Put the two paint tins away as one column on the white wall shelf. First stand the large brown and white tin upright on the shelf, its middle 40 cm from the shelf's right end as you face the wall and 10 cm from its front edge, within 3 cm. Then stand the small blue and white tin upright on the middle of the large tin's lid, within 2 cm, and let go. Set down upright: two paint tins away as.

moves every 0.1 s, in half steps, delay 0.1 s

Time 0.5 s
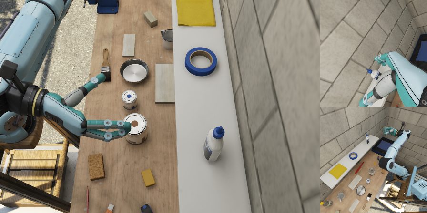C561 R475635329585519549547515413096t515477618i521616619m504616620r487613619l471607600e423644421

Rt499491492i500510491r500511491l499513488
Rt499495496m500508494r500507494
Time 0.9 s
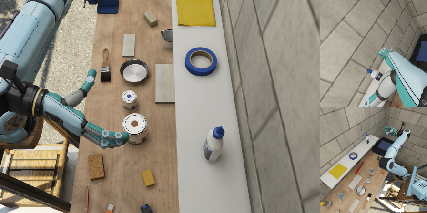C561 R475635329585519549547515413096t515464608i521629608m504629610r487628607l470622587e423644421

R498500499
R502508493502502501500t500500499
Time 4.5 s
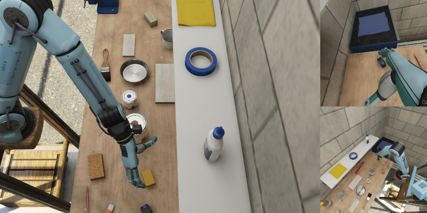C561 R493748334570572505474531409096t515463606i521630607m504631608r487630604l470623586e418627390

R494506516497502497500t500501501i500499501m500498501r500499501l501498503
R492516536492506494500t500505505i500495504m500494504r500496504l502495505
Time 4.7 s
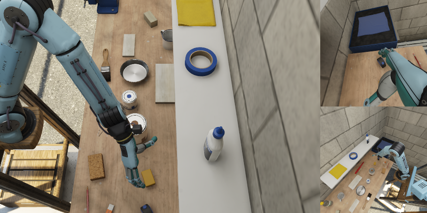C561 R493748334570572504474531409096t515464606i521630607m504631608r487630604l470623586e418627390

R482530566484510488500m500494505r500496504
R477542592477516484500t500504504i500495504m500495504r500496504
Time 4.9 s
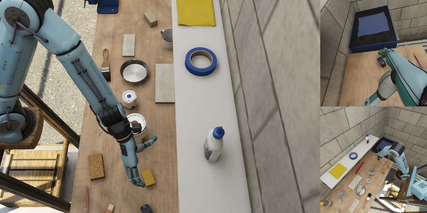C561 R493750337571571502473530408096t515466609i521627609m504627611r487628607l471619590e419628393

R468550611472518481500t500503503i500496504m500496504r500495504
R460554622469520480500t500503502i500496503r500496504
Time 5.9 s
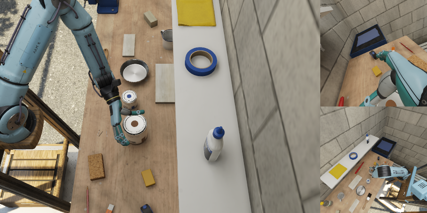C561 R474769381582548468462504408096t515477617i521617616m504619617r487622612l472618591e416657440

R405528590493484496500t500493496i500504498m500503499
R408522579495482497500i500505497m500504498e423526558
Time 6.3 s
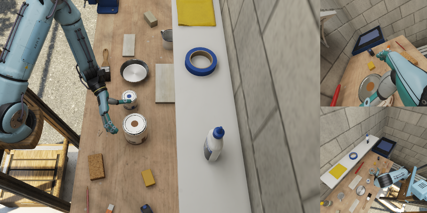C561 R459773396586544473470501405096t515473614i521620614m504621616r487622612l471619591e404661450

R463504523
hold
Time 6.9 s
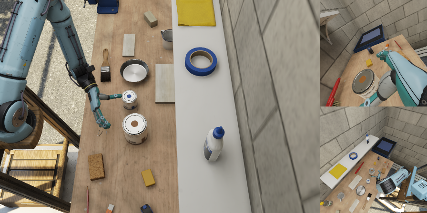C561 R453774400587544477475500403096t515473614i521621614m504622616r487622612l471619591e400662453

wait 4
R507512494499500496500t500503503i500496503m500496503r500497502l500497503
R516528489499500490500t500504503i500498501m500498501r500496503l500496504
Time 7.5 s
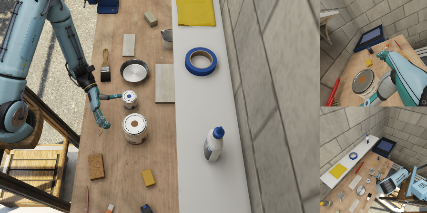C561 R453774400587543477475500403096t515474615i521620615m504621617r487621612l471618592e400663453

R530556483496500480500t500512505i500494503m500496501
R542576480494500473500t500501500i500498502m500498501r500499501
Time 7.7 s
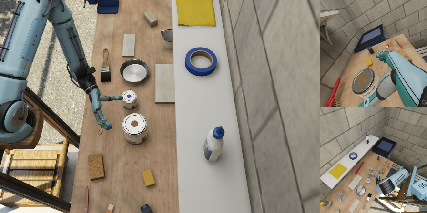C561 R455778399589540477475500403096t515478618i521618616m504619617r488618615l471615594e401669456

R555594476491500467500t500502501i500499501r500499501
R561598474490500465500t500510503i500494502m500496502
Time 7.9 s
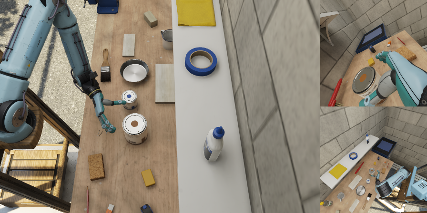C561 R460785397592531476475500403096t515479618i521617618m504617618r488618615l471615595e404682461

R561584474492500471500t500498499i500499500m500499501
R556562478496498480500i500502500
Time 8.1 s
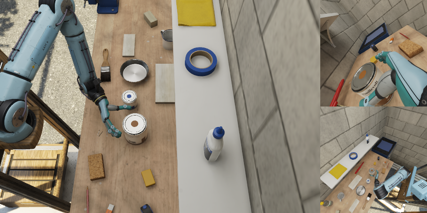C561 R465792395594522475474500403096t515485620i521613619m504615619r488617616l471615595e406696464

R547538482e518566505
R537524485e516538499
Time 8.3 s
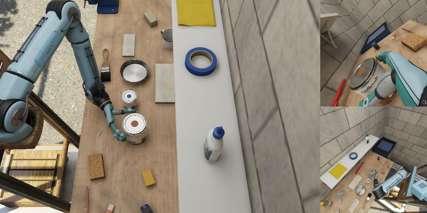C561 R469796393595518475475500403096t515478617i521617618m504616620r488617616l471615595e408703465

R530514489
R527508492500500500500
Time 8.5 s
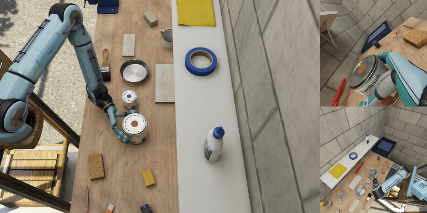C561 R472797392595517475475500403096t515478617i521617618m504616619r488617616l471615595e409705465

R519504494
hold
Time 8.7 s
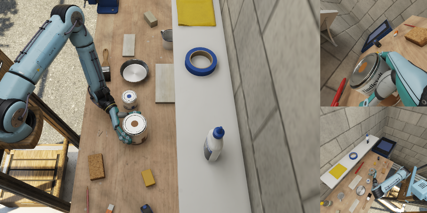C561 R474798392595517475475500403096t515478617i521617618m504616619r488617616l471615595e411706464

hold
hold
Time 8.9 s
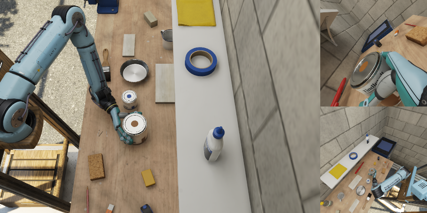C561 R474798392595518475475500403096t515478617i521617618m504616619r488617616l471615595e411706464

hold
Rt500503502i500494503m500497502r500496502l500497503
Rt500505503i500492504m500495503r500495503l500495504
Ri500498501m500495503r500495503l500495504
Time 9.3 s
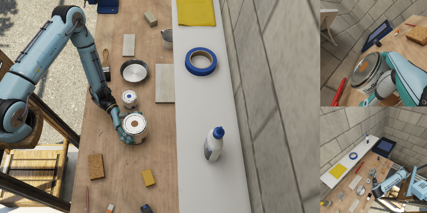C561 R474798392595518475475500403096t515479618i521614620m504615621r488615617l471613596e411706464

Rm500495503r500496503l500496503
Rm500495503r500495503l501495503
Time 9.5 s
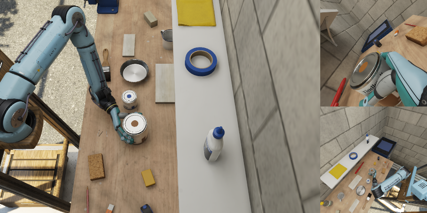C561 R474798392595518475475500403096t515482620i521613620m504611623r488612619l471609599e411706464

Rt500504502m500495502r500495502l501494504
Rt500504502m500495501r500494501l500495503
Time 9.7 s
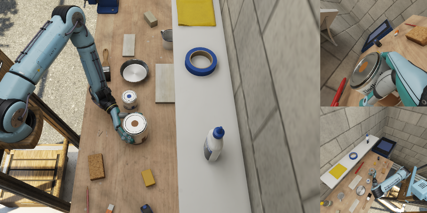C561 R474798392595518475475500403096t515483620i521614620m504608625r488609621l472606601e411706464

Rt500504502m500499500r500495501
Rt500504501i500497501m500499500r500498501l500501499
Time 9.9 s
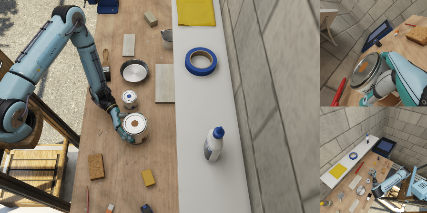C561 R474798392595518475475500403096t515485621i521614620m504607625r488606621l472604602e411706464

Rt500516503i500491503m500495501r500496501
Rt501527504i500485505m500491502r500495501
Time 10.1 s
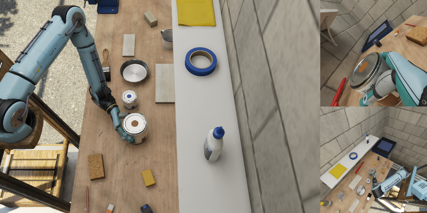C561 R474798392595518475475500403096t515486622i521612620m504607625r488607621l472604602e411706464

Rt500529503i500485504m500489501r500493502
Rt500528503i500485505m500483501r500492502
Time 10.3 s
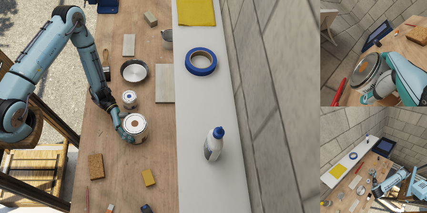C561 R474798392595518475475500403096t515491623i521608621m504606625r488606621l472605601e411706464

Rt500533504i499480507m500482500
hold
Rr500494501
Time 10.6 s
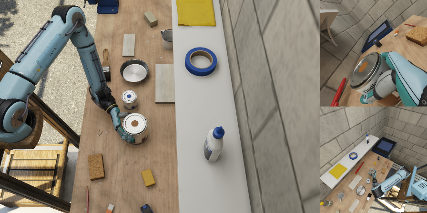C561 R474798392595517475475500403096t515488623i521611622m504604625r488605622l472605601e411706464

Rt501539505m500487500r500496501
hold
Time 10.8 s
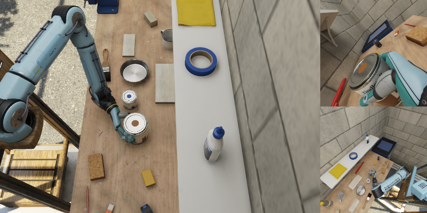C561 R474798392595517475475500403096t514485622i521612622m504603625r487604622l472605601e411706464

hold
R499498498
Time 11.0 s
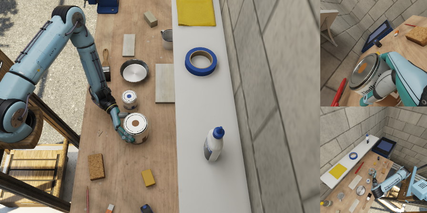C561 R474798392595517475475500403096t514486622i521611622m504603625r487604622l472605601e411706464

R499494498
R499482498
R499468498t502539505i500480506r500497501
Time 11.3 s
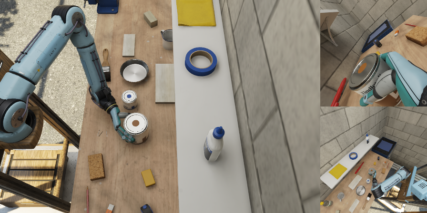C561 R474798392595517475475500403096t514486622i521611622m504603625r487604622l472605601e411705464

R499458498
R498454499
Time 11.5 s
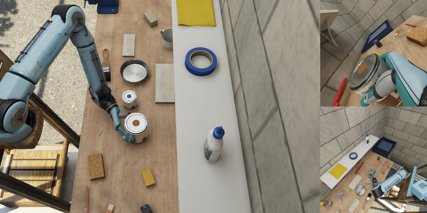C561 R474796392595518475475500403096t511486622i521611622m502603625r487605622l472605601e411703464

R498464499t507539505i499479506
R498474499i499485504m502485500r501496501
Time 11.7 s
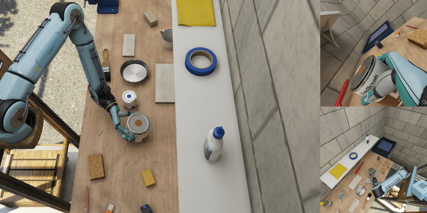C561 R475793392595518475475500403096t511489623i521607624m502604625r487605622l472605601e410700463

hold
hold
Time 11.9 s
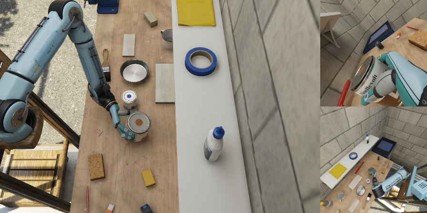C561 R474791392595518475475500403096t513489623i520607624m502604625r487604622l472605601e410698463

hold
hold
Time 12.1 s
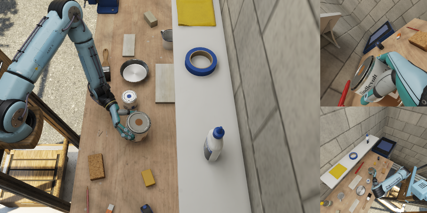C561 R474791392595518475475500403096t513489623i520607624m502604625r487604622l472605601e410698463

R499480498
R503462495499500498500
R508430493i499486504m502484501
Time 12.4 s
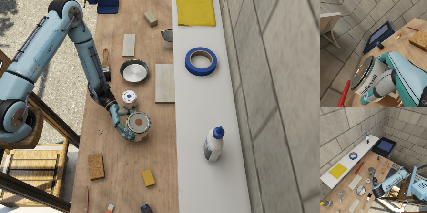C561 R475790392595518475475500403096t513489623i520607624m502604625r487604622l472605601e410697463

R512406490499498496500
R516380485499498496500e480400475
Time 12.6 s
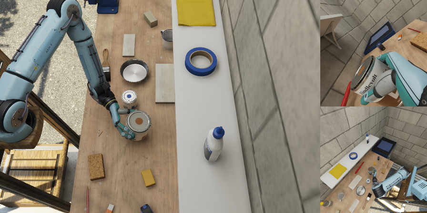C561 R475784391595517475475500403096t513489623i520607623m502604625r487604622l472605601e409691462

R519366478498496494500e475388470
R524356474e475380457
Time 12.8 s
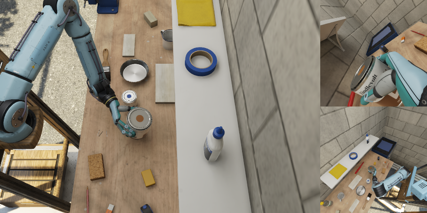C561 R477775390596516476476500403096t513489623i520608623m502604625r487604622l472605601e408682460

R525354470499498496500
R528354467499498496500t506536504i500487504r500496501
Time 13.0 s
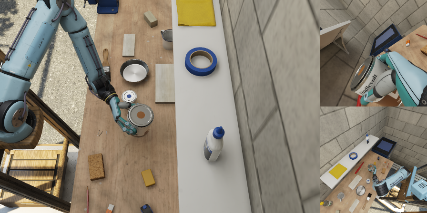C561 R479764388596515477477500403096t513489623i520608623m502604625r487604622l472605601e406672456

R528356467498498494500
R528356467498496494500
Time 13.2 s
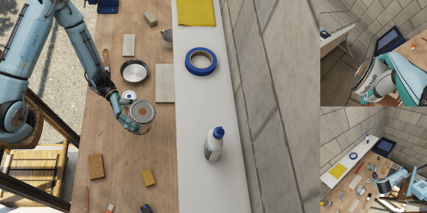C561 R481753386596514478477500403096t514489623i520608623m502604625r487604622l472605601e404662451

R526356467498496494500e465386423
R524354468498496494500
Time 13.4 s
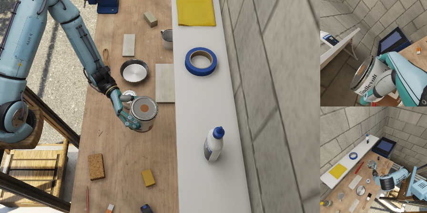C561 R484741384597513479479500402096t514489623i520608623m502604625r487604622l472605601e402652444

R520354469498498494500
R519352472500498494500
